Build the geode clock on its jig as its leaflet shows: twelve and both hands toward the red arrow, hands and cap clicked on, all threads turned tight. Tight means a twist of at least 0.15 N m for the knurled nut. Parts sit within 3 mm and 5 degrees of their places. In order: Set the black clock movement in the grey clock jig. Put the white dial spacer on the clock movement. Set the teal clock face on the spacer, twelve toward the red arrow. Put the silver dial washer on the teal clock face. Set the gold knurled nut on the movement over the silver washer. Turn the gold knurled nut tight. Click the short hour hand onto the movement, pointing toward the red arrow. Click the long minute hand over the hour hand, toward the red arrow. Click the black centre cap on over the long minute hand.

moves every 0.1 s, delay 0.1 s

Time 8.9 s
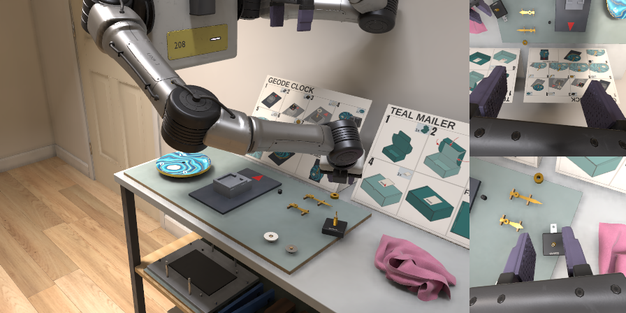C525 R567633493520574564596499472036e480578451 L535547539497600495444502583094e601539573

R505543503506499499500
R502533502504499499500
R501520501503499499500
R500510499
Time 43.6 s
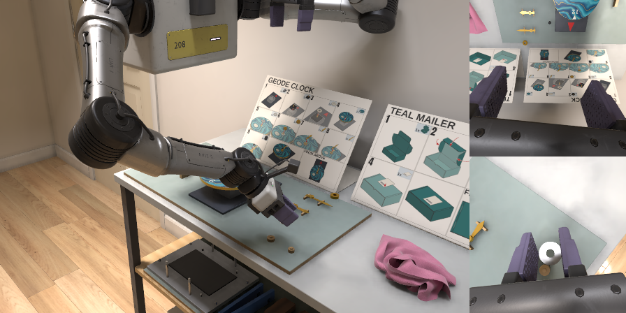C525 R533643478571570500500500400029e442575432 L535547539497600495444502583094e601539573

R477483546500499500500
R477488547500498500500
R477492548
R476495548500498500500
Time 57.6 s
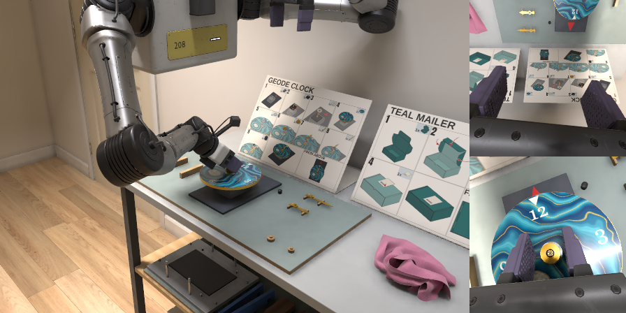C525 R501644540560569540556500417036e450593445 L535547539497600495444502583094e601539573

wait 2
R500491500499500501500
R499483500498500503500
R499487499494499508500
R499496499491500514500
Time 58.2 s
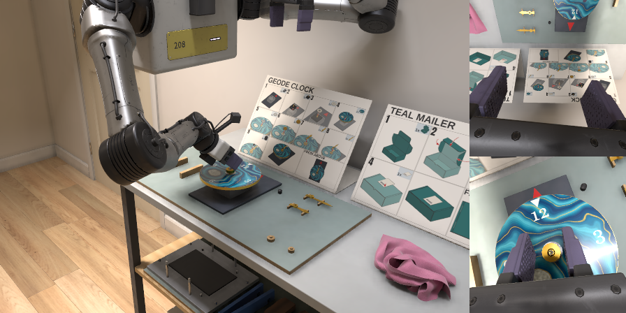C525 R500639540558572539556500417036e455589444 L535547539497600495444502583094e601539573

R499501499489500516500
R498503499489500516500
R498503499489500517500
R498502499489500517500
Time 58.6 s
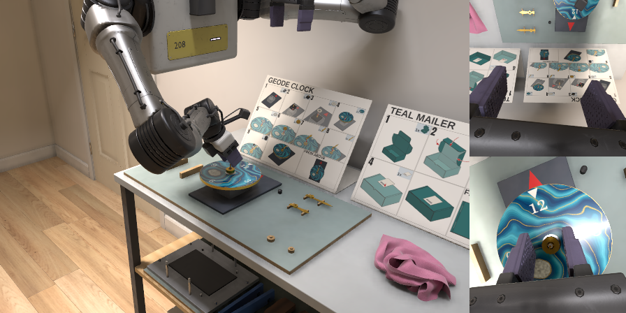C525 R499640539540588527556500417036e471583448 L535547539497600495444502583094e601539573

R498502498489500517500
R497502498489500516500
R498502498489500516500
R498503499489500516500e521495516
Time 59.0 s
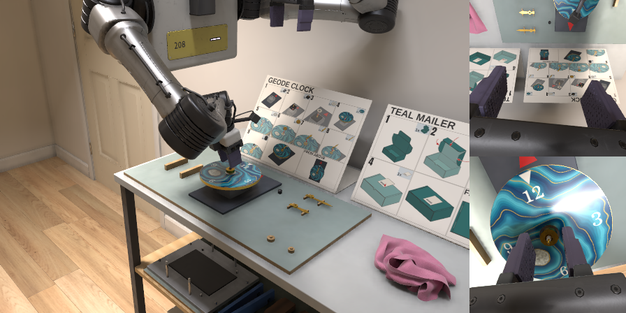C525 R498641538517598511556500417036e483578454 L535547539497600495444502583094e601539573

R498506499491500513500
R498511499494500509500
R499514499
R500514500
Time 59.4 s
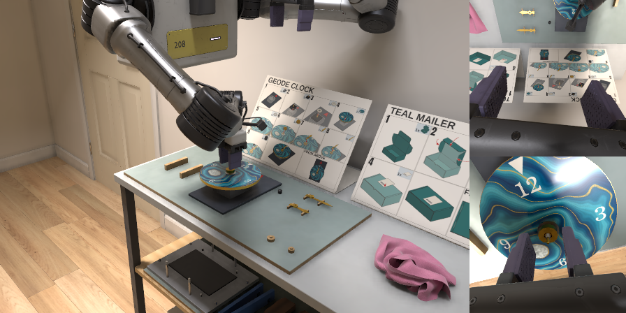C525 R498644538500600500556500417036e487579459 L535547539497600495444502583094e601539573

R500509500
hold
hold
hold
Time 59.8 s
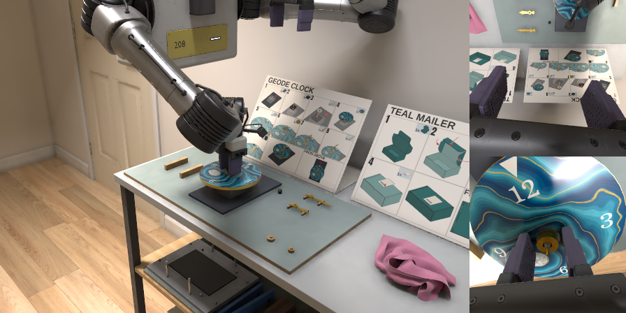C525 R498647538500600500556500417036e487580460 L535547539497600495444502583094e601539573

R500500500500500500464
hold
hold
hold
hold
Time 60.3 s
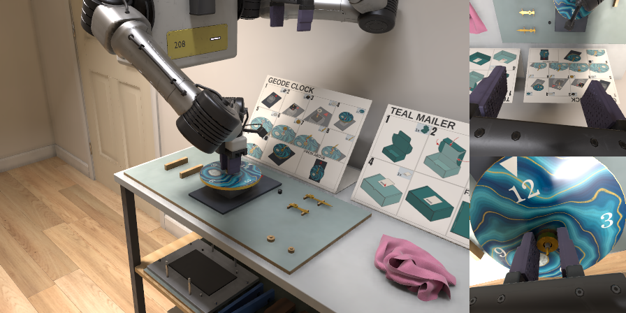C525 R498647538500600500556500417025e487580460 L535547539497600495444502583094e601539573

hold
R500500500500503500500
R500500500500516500500
R500500500500532500500
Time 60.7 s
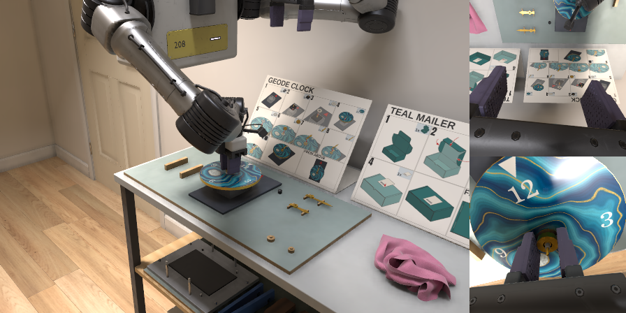C525 R498647538500600500548500412024e486582459 L535547539497600495444502583094e601539573

R500500500500544500500
R500500500500551500500
R500500500500553500500e470531504
R500500500500554500500
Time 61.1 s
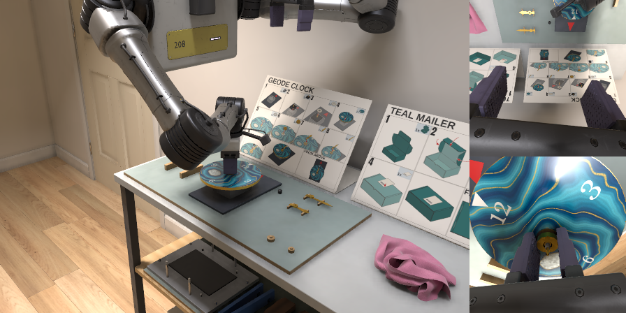C525 R498647538500600500480500402024e475593460 L535547539497600495444502583094e601539573

R500500500500554500500
R500500500500554500500
R501500500500554500500
R501500500500554500500
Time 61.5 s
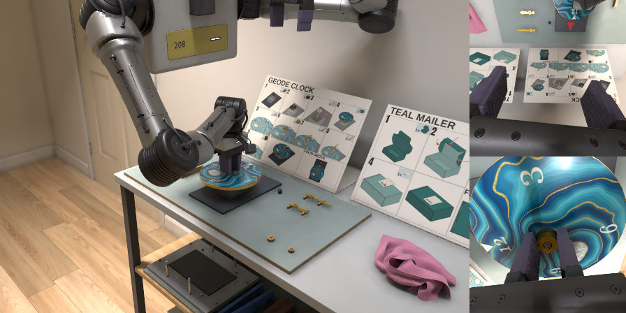C525 R498647538500600500415500447024e462605465 L535547539497600495444502583094e601539573

R501500500500553500500
R500500500500553500500
R500500500500554500500
R500500500500554500500
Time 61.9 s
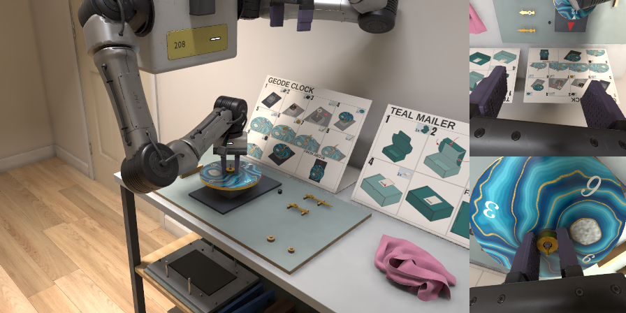C525 R498647538500600500403500523024e450615473 L535547539497600495444502583094e601539573

R500500500500553500500
R500500500500553500500
R500500500500554500500
R500500500500554500500
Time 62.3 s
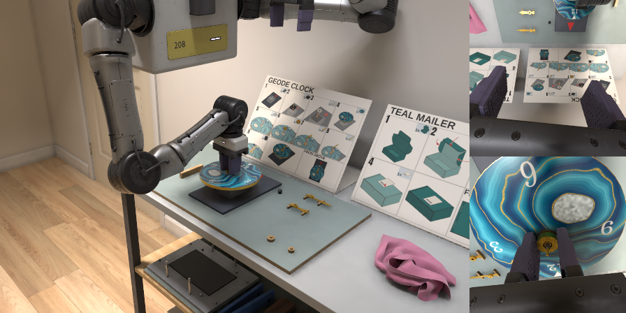C525 R498647538500600500448500586024e439622486 L535547539497600495444502583094e601539573

R500500500500554500500
R500500500500554500500
R500500500500554500500
R501500500500553500500
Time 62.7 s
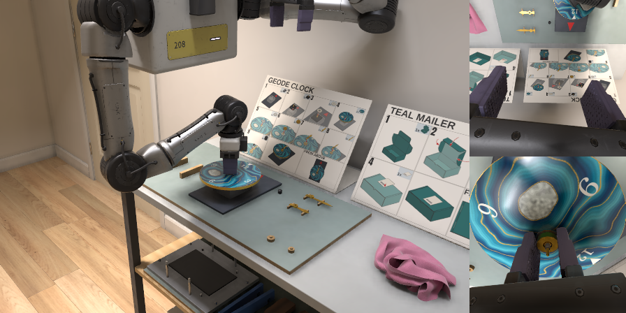C525 R498647538500600500525500597024e429627502 L535547539497600495444502583094e601539573

R501500500500553500500
R501500500500554500500
R500500500500554500500
R500500500500553500500
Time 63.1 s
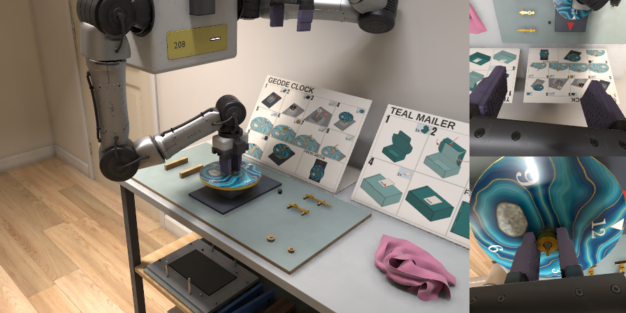C525 R498647538499600500587500550024e422627523 L535547539497600495444502583094e601539573

R501500500500553500500e492493546
R501500500500553500500
R501500500499548500500
R501500500499540500500e498490534
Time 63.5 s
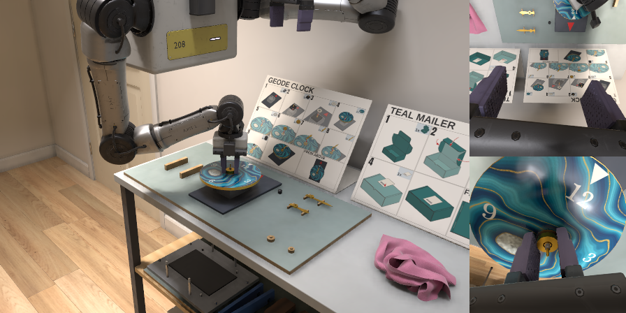C525 R498647538499600500597501476024e419623543 L535547539497600495444502583094e601539573

R501500500500523499500
R501500499500508500500
hold
hold
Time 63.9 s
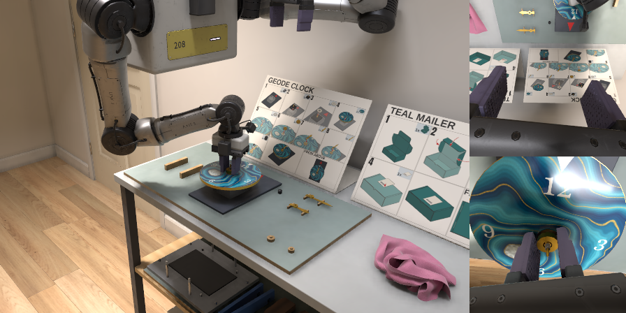C525 R498647538499600500590501456024e420622547 L535547539497600495444502583094e601539573

R500500500500500500500
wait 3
R500500499500500500510
hold
hold
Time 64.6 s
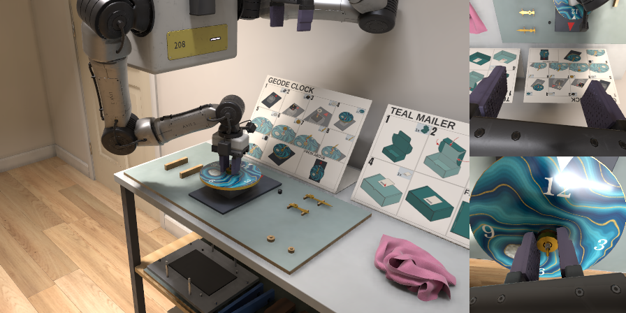C525 R498647538499600500590501456024e419622547 L535547539497600495444502583094e601539573

hold
R500500501500498500500
R501500501500486499500
R501500500500470499500
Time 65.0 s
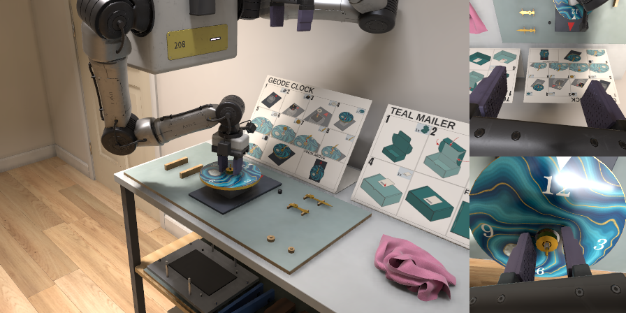C525 R498647538499600500591501458034e419622546 L535547539497600495444502583094e601539573

R500500499500456500500e502512459
R500500500500449501500
R500500500500446500500
R500500500500445500500e510507449
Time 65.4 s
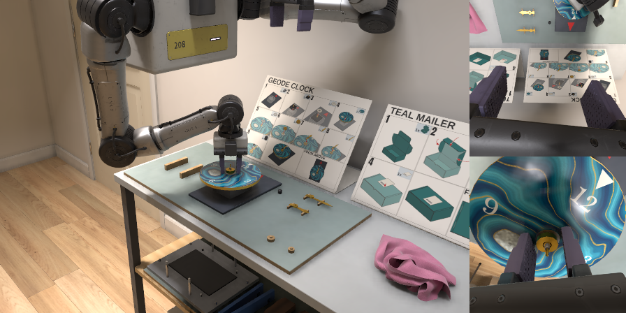C525 R498647538500600499597500523034e421627527 L535547539497600495444502583094e601539573

R500500500500445500500
R500500499500445501500
R500500500501445501500
R500500500501445501500
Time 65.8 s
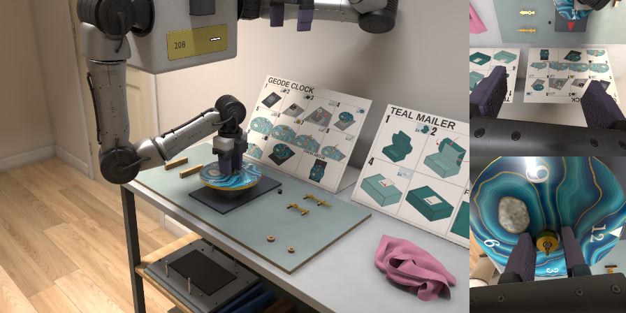C525 R498647538500600499550501586034e427628507 L535547539497600495444502583094e601539573

R500500500500445500500e521493455
R500500500500445500500
R500500500501445500500
R500500501501445501500
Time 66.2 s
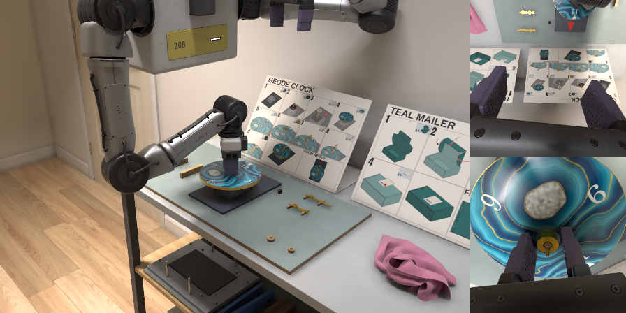C525 R498647538500600499471501596034e436624489 L535547539497600495444502583094e601539573

R501500500500445500500
R501500500500446500500
R500500500500446500500
R500500501501445501500
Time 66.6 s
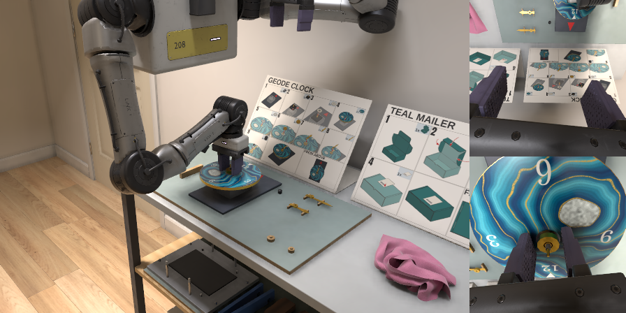C525 R498647538500600499411500545034e448617475 L535547539497600495444502583094e601539573

R500499500501445501500
R500499500500446500500
R500500500500450500500
R500500500500456500500
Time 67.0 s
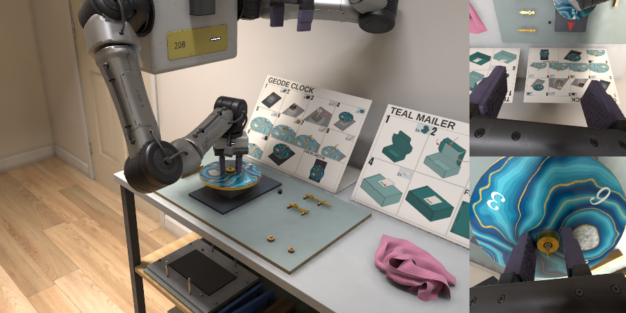C525 R498647538500600499405500467034e460607466 L535547539497600495444502583094e601539573

R500500500501472500500
R500499500501489500500
L500500500
hold
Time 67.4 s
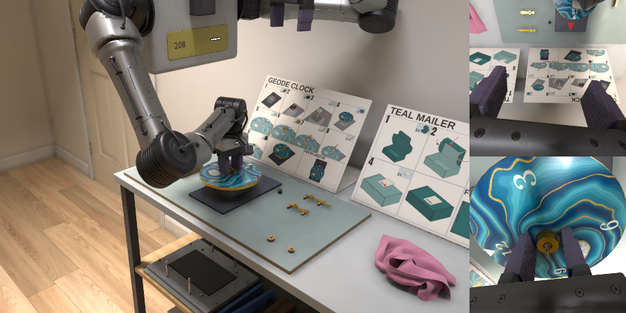C525 R498647538500600500422500437034e464603463 L535547539497600495444502583094e601539573

R500500500500501500465
hold
hold
hold
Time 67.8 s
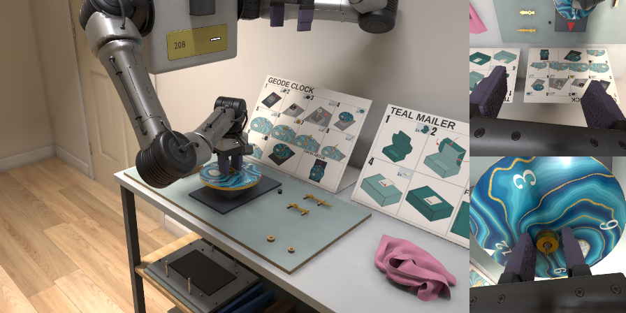C525 R498647538500600500421500438027e464603463 L535547539497600495444502583094e601539573

hold
hold
R500500500500501500500
R500500500500514500500
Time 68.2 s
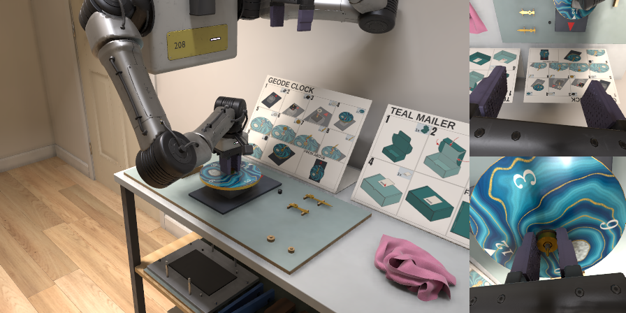C525 R498647538500600500421500438023e464604464 L535547539497600495444502583094e601539573

R500500500500531500500
R500500500500544500500
R500500500500552500500
R500500500500555500500
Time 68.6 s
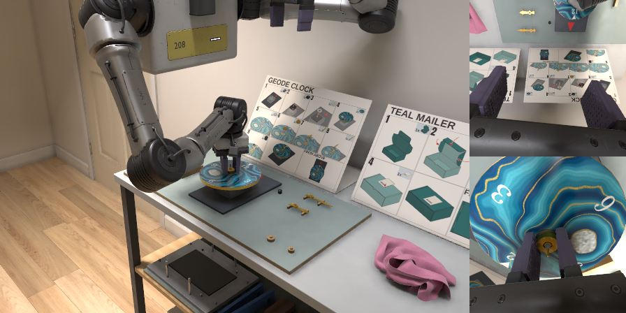C525 R498647538500600500400500493023e455611469 L535547539497600495444502583094e601539573

R501500500500556500500
R501500500500556500500
R501500500500556500500
R501500500500557500500
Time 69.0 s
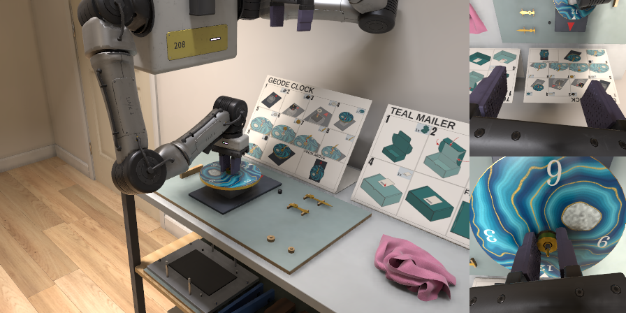C525 R498647538500600500427500568023e443620481 L535547539497600495444502583094e601539573

R501500500500557500500
R501500500500556500500
R500501500500556500500
R501501500500556500500
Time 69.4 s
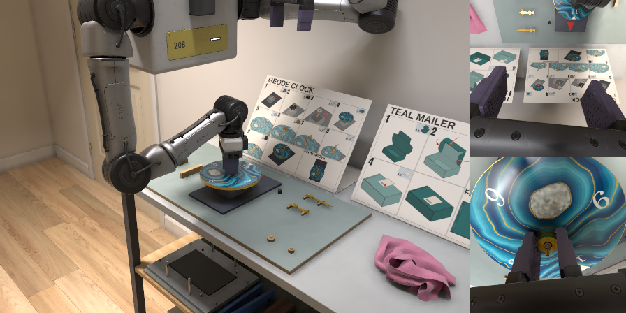C525 R498647538500600500502500600023e432626497 L535547539497600495444502583094e601539573

R501500500500556500500
R501501500500556500500
R501501499500556499500
R501501499500556499500e486498546
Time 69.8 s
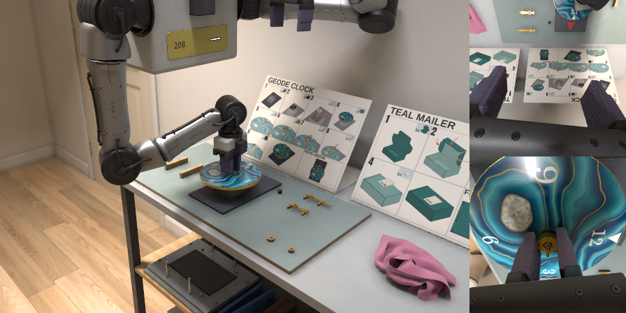C525 R498647538500600500575500566023e423628517 L535547539497600495444502583094e601539573

R501501499500556500500
R501501499500556500500
R501501499500556499500e493489549
R500501499500552499500
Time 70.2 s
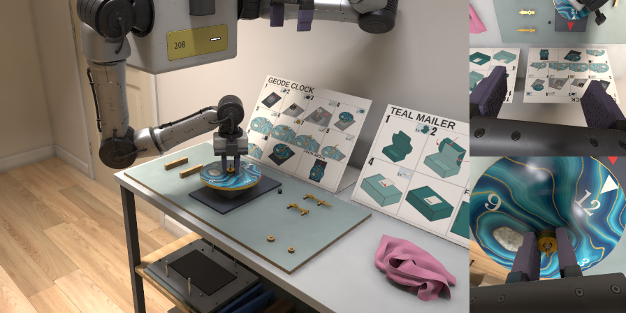C525 R498647538500600500599500489023e420625538 L535547539497600495444502583094e601539573

R500501499500545500500
R500501499500528500500
R501501499500511500500
hold
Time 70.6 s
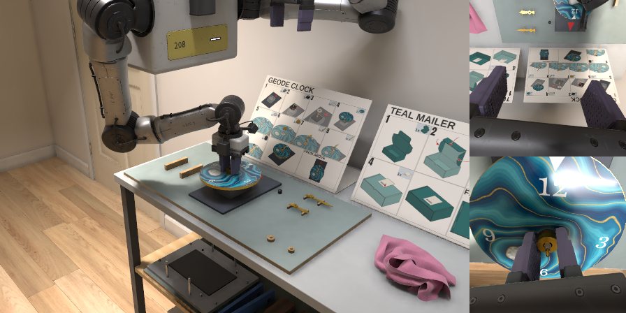C525 R498647538500600500585500447023e419620550 L535547539497600495444502583094e601539573

hold
R500500499500500500500
hold
hold
hold
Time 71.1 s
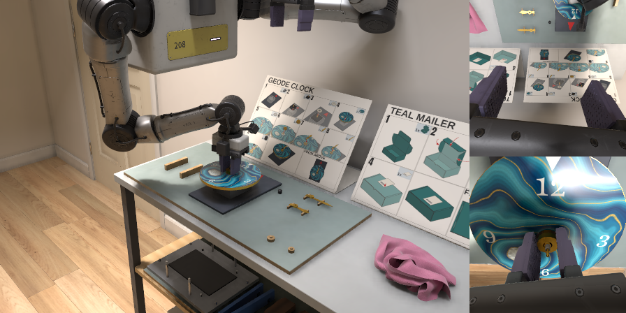C525 R498647538500600500584500446023e419620551 L536547539497600495444502583094e601539573

R500500499500499500512
hold
hold
hold
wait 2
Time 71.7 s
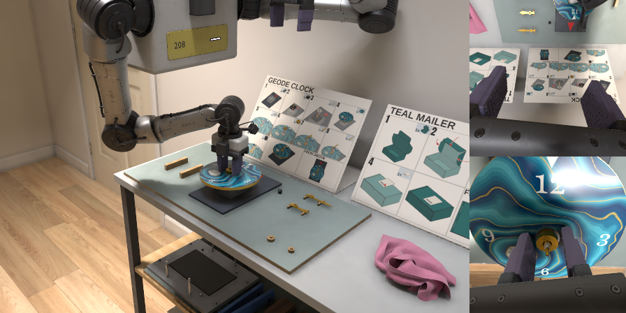C525 R497648538499600500584501446035e419620551 L535547539497600495444502583094e601539573

R501500501500495500500
R501500501500481500500
R501500500500465500500
R500500499500454500500e500514457
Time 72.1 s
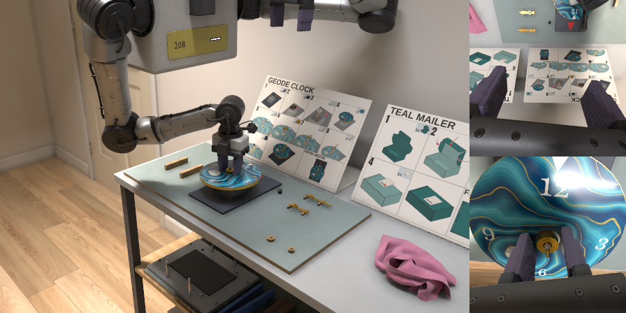C525 R498648538499600500593501463035e419623544 L535547539497600495444502583094e601539573

R500500499500449500500
R500500500500446500500
R500500501500445500500e509508450
R500501500501446500500
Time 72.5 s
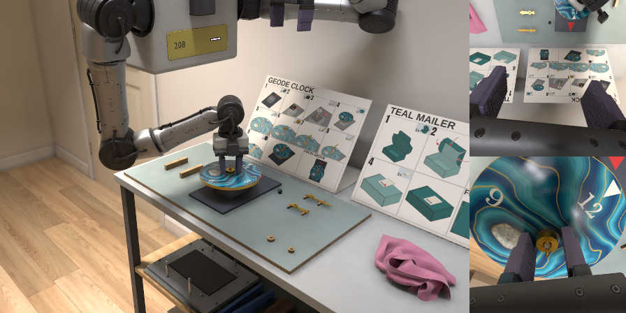C525 R498647538500600499593501538035e422627524 L535547539497600495444502583094e601539573

R500500499501446500500
R500500500500446500500
R500500500500446500500e519496453
R501500500500446501500
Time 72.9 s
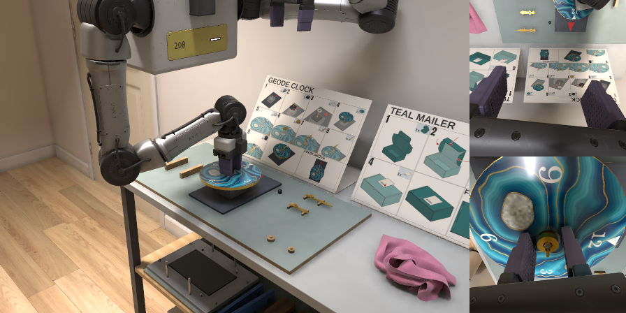C525 R498648538500600499537501593035e428627504 L535547539497600495444502583094e601539573

R501500500500446501500
R500500501501446500500
R499500500501446500500
R500499500501446500500
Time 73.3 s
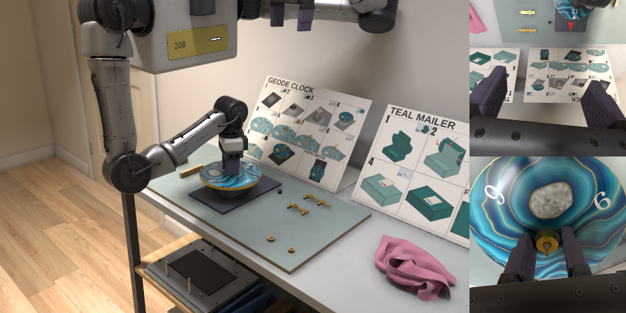C525 R498648538500600499460501592035e438623487 L535547539497600495444502583094e601539573

R501500500500446501500
R501500500500446500500
R500500500500445500500
R500499500500445500500
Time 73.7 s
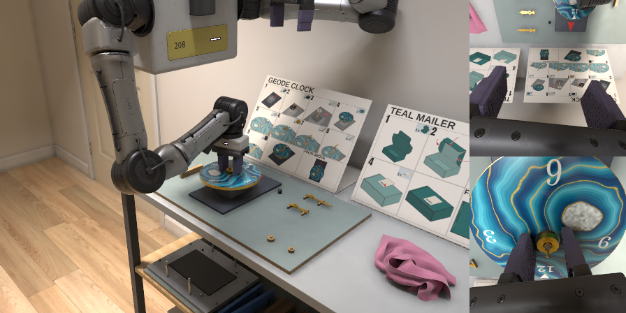C525 R498648538500600499406500535035e449616474 L535547539497600495444502583094e601539573

R500499500501446501500
R500500500501447501500
R500500500500448500500
R500500500500452500500
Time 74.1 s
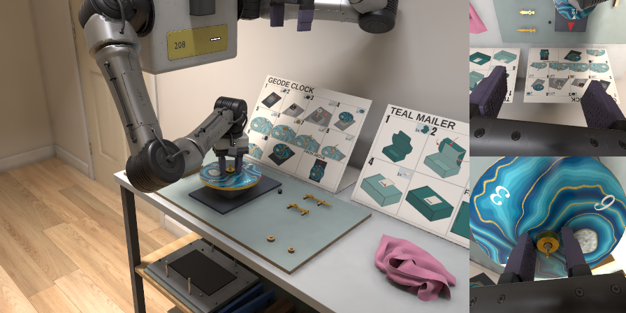C525 R498648538500600500410500457035e462606465 L535547539497600495444502583094e601539573

R500500500500461500500
R500500500500478500500
hold
hold
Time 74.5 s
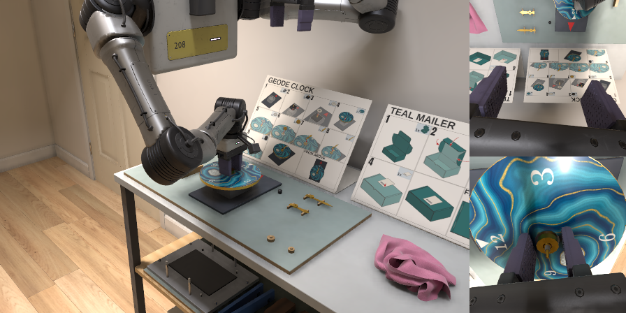C525 R498648538500600499439499421035e468600462 L535547539497600495444502583094e601539573

hold
R500500500500500500465
hold
hold
hold
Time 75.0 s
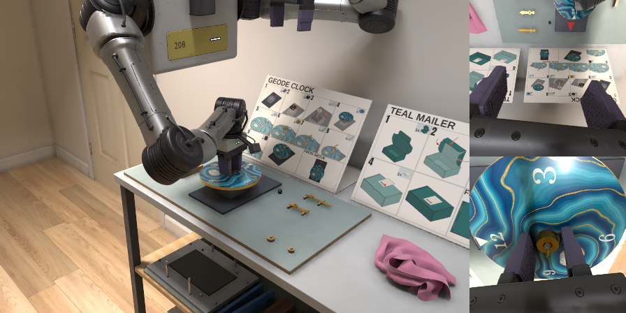C525 R498648538500600499439499421031e468600462 L535547539497600495444502583094e601539573

hold
hold
R501500500500504500500
R501499500500518500500
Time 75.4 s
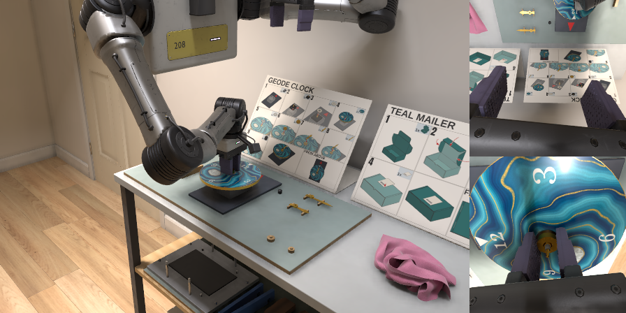C525 R498648538500600499438499421023e467601462 L535547539497600495444502583094e601539573

R501499500500534500500
R500499500500546500500
R500500499500552500500
R500500500500554500500
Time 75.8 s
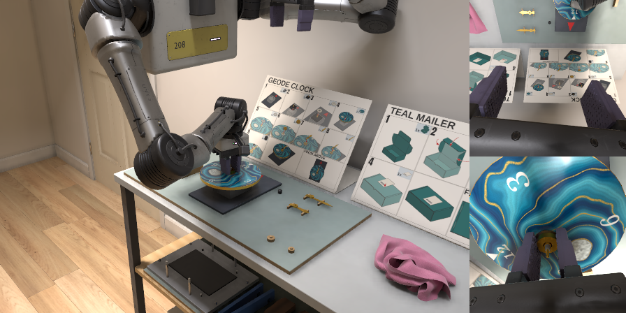C525 R498648538500600500407499463023e458609467 L535547539497600495444502583094e601539573

R500499500500555500500
R500499500500554500500
R500500500500554500500
R500500500500554500500
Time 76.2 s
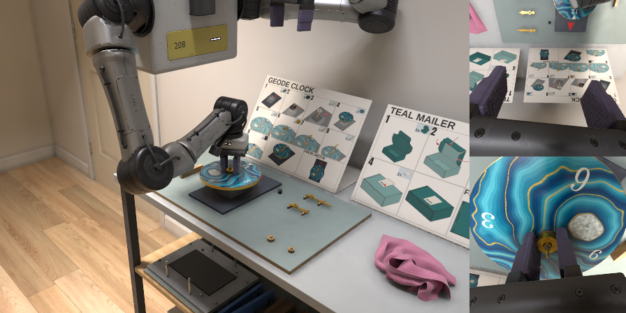C525 R498648538500600500409500541023e446618477 L535547539497600495444502583094e601539573

R500499500500555500500
R500499500500555500500
R500499500500554500500
R500500500499554500500
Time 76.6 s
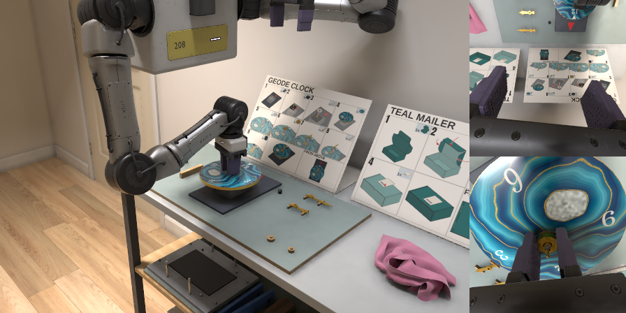C525 R498648538500600500467500594023e434625492 L535547539497600495444502583094e601539573

R500499500499554500500
R500499500500554500500
R500499500500555499500
R500499500500555500500
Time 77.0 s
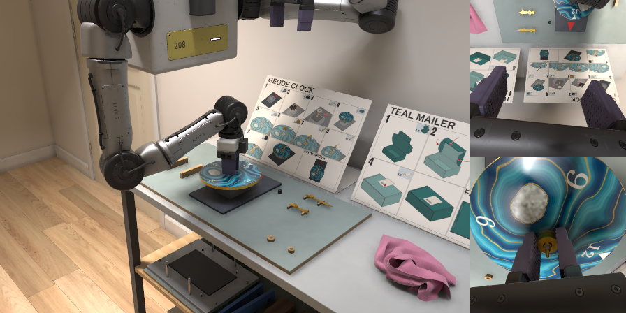C525 R498648538500600500545500589023e426628510 L535547539497600495444502583094e601539573

R501499500500554500500
R501499500500554500500e489496547
R500499500499555500500
R501499500499554500500
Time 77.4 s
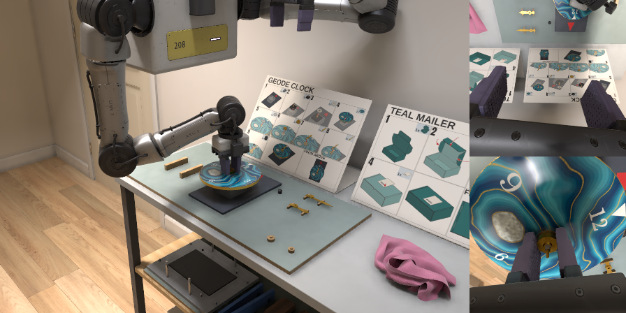C525 R498648538499600500596500529023e420626531 L535547539497600495444502583094e601539573

R501499500500553500500e496488547
R501499500500548499500
R500499500499539499500e500491528
R501499500499522500500
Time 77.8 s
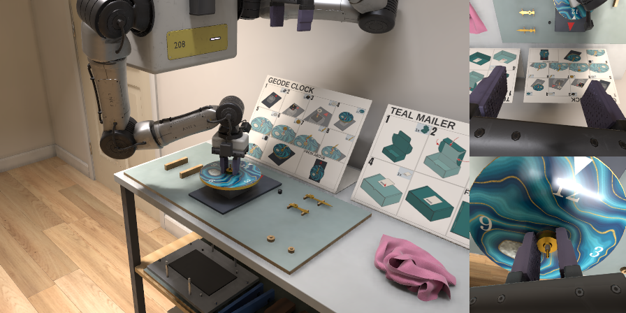C525 R498648538500600500590500457023e419621548 L535547539497600495444502583094e601539573

R501499500500508500500
hold
hold
hold
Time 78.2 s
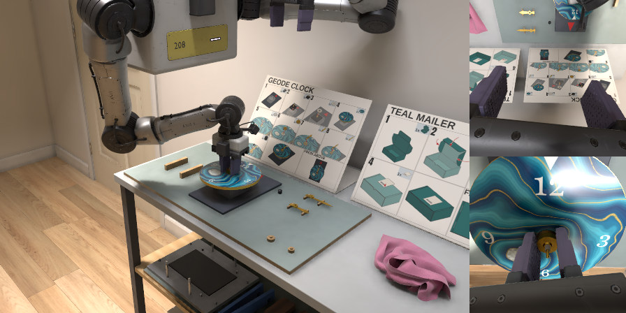C525 R498648538499600500584500446023e419621549 L535547539497600495444502583094e601539573

hold
R501498499
hold
hold
R501498499500500500512
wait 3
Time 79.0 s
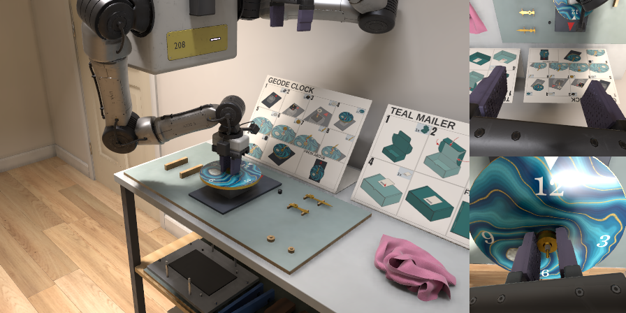C525 R498648538499600500584501446026e420621549 L535547539497600495444502583094e601539573

R500500500
hold
hold
R500500500500489500500e498504487
